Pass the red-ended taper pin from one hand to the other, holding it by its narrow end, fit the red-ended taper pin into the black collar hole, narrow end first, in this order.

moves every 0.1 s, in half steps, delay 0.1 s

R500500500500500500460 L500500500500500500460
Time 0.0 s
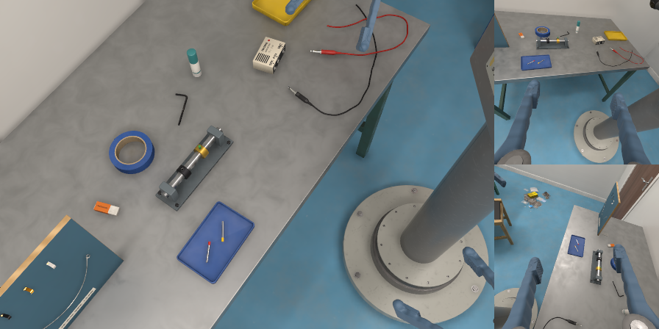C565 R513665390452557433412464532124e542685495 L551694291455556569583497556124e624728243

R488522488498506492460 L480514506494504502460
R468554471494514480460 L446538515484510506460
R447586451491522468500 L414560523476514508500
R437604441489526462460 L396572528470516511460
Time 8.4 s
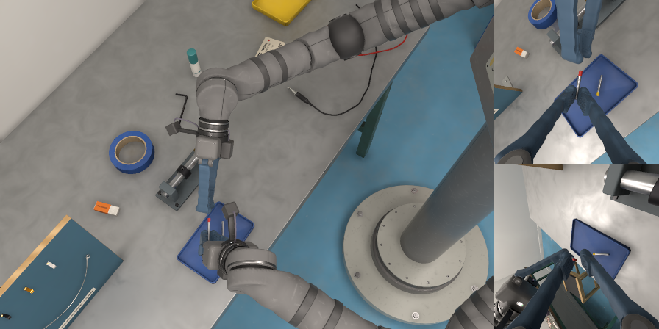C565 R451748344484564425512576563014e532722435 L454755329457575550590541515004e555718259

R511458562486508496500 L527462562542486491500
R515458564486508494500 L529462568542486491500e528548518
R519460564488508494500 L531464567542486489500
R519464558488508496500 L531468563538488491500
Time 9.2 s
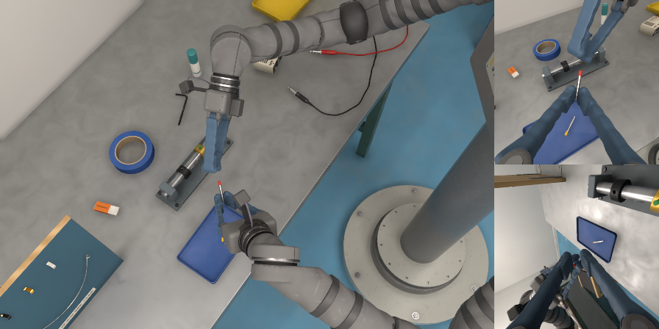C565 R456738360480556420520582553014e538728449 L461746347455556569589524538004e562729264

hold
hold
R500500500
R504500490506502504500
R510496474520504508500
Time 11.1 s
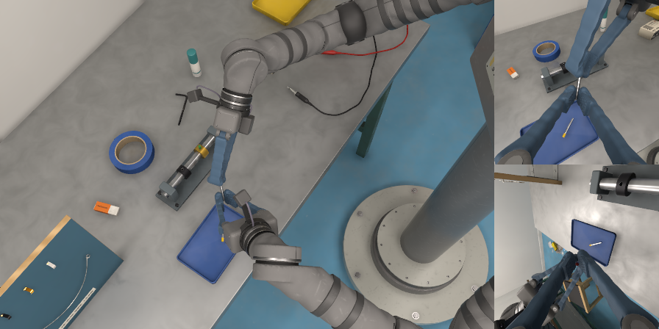C565 R458739353472568432517573566005e536725447 L461746347455556570589524539004e563730264

hold
hold
hold
hold
L500500500500500500524
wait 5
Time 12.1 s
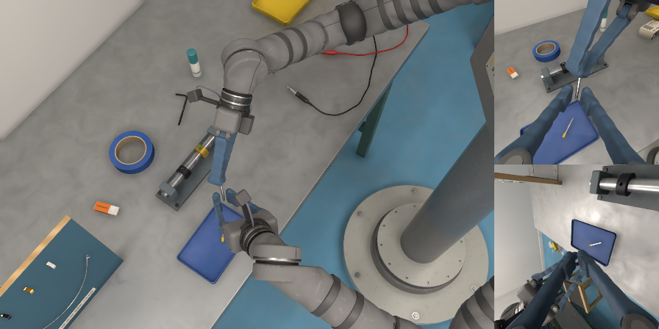C565 R458739353472568432517573566005e536725447 L461746347455556570589524539026e563730264

hold
hold
R496500506508496502500 L500500498502500502500
R490500514522492508500e474460512 L500502494504500504500
R482500526534488513500e460434521 L498504494508500506500
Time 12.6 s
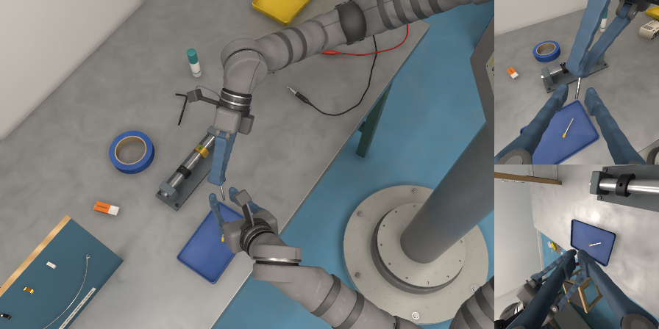C565 R458739353472569433516572568005e536725447 L461746347454555570589524539030e563730264

R477500534542484517500 L496508496508500508500
R471502538544484517500e456416515 L490512504510502508500
R467504541544482517500e456412511 L484516512510502508500
R465508541546484517500e460416505 L476518520512502508500
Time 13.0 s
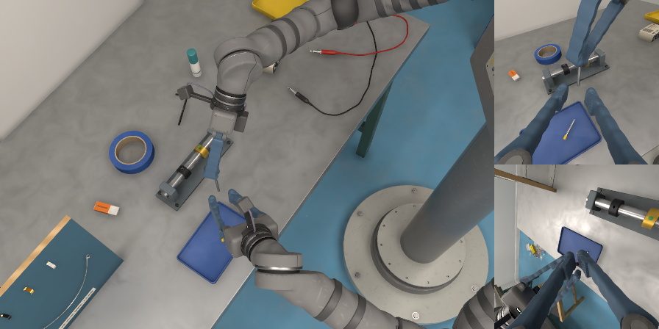C565 R455739358470580447504556583005e530714450 L461747347453550573588525540030e565732265

R463510543546484517500e464414501 L470524528510500508500
R463512541546484517500e468420495 L463528537510500508500
R463512541546484517500e472426490 L457532545510500508500
R463514541546482517500e476428486 L461528543510500508500
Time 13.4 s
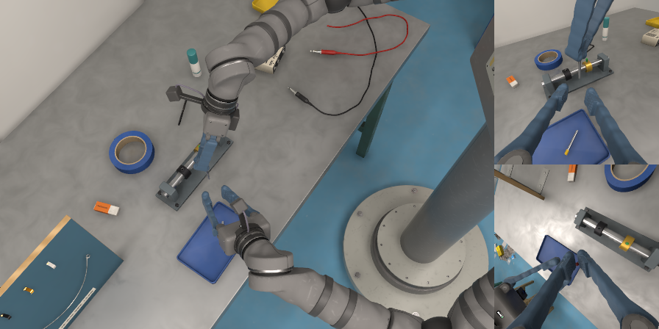C565 R449741364466588466491533594005e524701450 L456751351451544576587527541030e564736270

R465516539546482517500e478432482 L473520530510500508500
R469514535542484517500e482434480 L484510516510500508500
R474514528536488515500e486446482 L494504506508500506500
R482510522526490512500 L498500502506500504500
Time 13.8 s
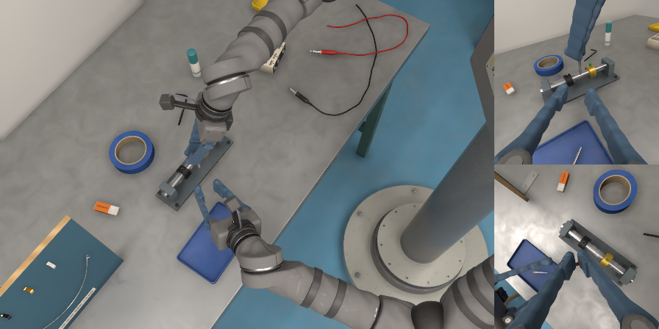C565 R443743370460590484480508598005e520690448 L451754356450537578586528542030e562738277

R490506512516494506500
hold
hold
hold
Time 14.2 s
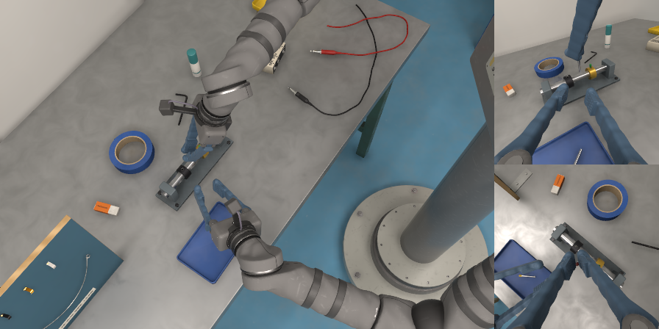C565 R441744372457590491476498597005e519685446 L451754356450535579586528542030e563739278

R480500494
R462504491498500498500
R454508487
R458512489498500498500
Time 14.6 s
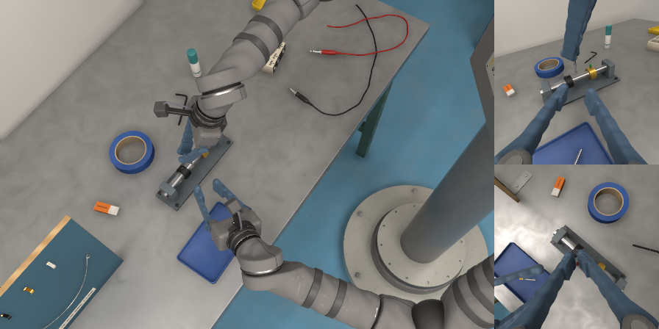C565 R438745371458590491476499597005e518685443 L451754356450535579586528542030e563739278

R470514493
R480516494500500498500
R490516498
R494514498500500500500
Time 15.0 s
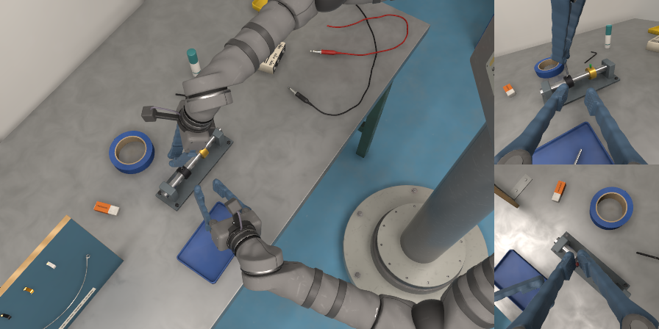C565 R433747370459591490476500597005e518686436 L451754356450535579586528542030e563739278

R498510500
R500510500
R500510500
R500510500
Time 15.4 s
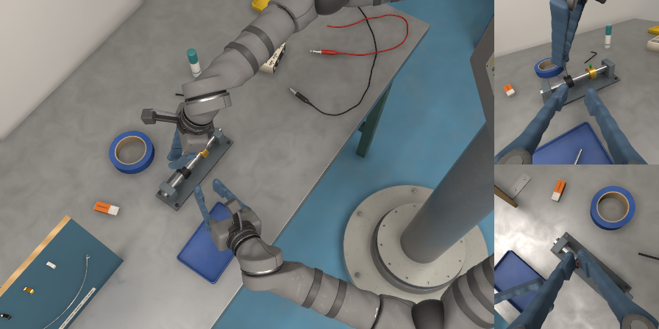C565 R433749370458590490476500597005e518687436 L451754356450535579586528542030e563739278

hold
hold
hold
R500508500
R500516500
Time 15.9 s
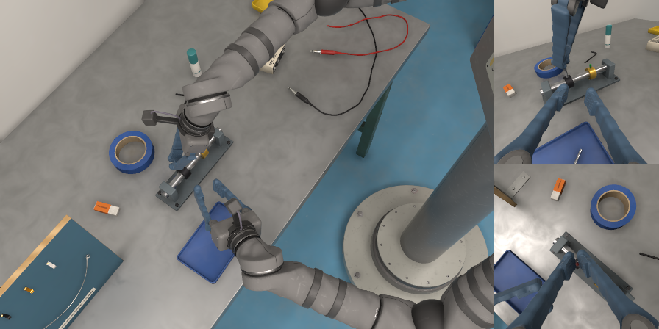C565 R433750370458590490476500597005e518687436 L451754356450535579586528542030e563739278

R500526500
R500530500
R500530500
R500530500
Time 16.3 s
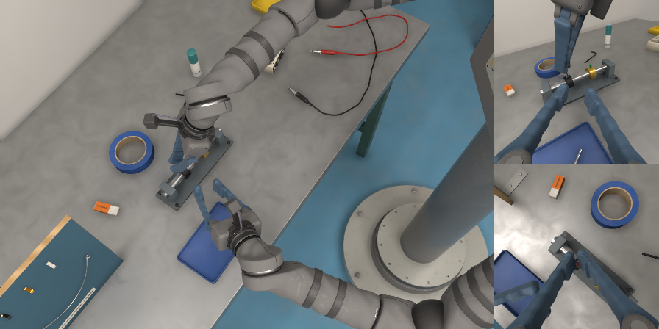C565 R433753370458590490476500597005e519689435 L451754356450535579586528542030e563739278

R500526500
R500522500
R500518500
R500516500
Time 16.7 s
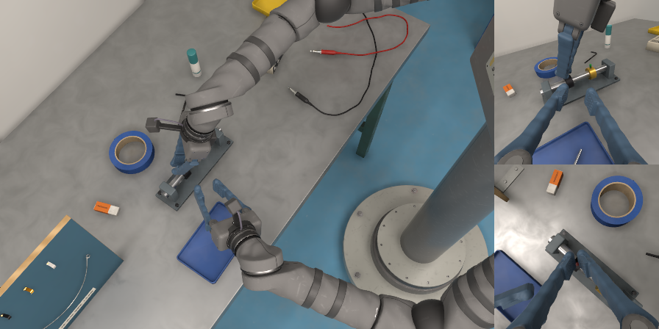C565 R433757370459590490476500597005e519691434 L451754356450535579586528542030e563739278

R500512498
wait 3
R502506500
R502502500
R502500500
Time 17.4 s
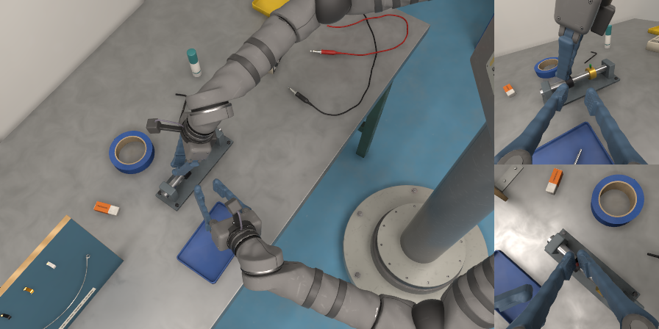C565 R433758370458590490476500597004e519692434 L451754356450535579586528542030e563739278

R502498498
hold
hold
R502498498500500500524
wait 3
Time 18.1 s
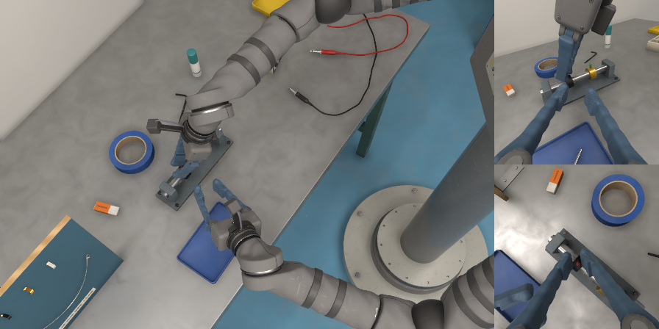C565 R433758370458590490476500597030e519692434 L451754356450535579586528542030e563739278

R500494502
R504472502
R510442504
R522410506
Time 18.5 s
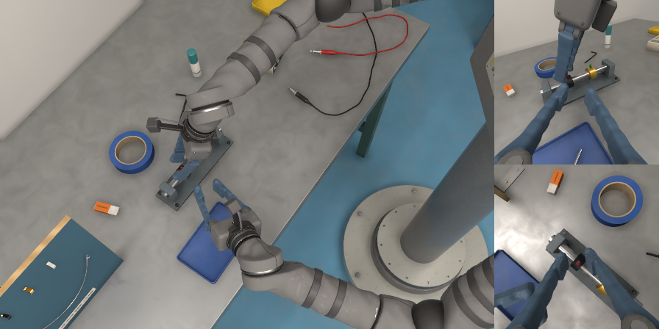C565 R433756370458590490476500597030e519691435 L451754356450535579586528542030e563739278

R534392509
R540396509
R536412509
R526444506
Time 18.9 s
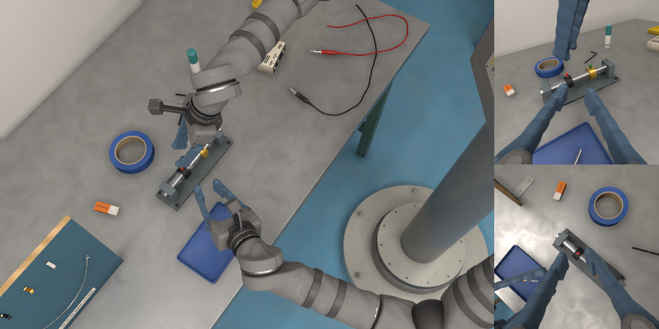C565 R439738371458590490476499597030e518681443 L451754356450535579586528542030e563739278

hold
hold
hold
R500498500
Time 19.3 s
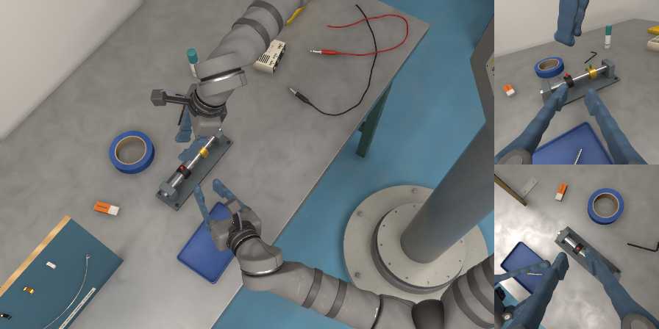C565 R441735372458590490476500597030e518679445 L451754356450535579586528542030e563739278

hold
hold
hold
hold
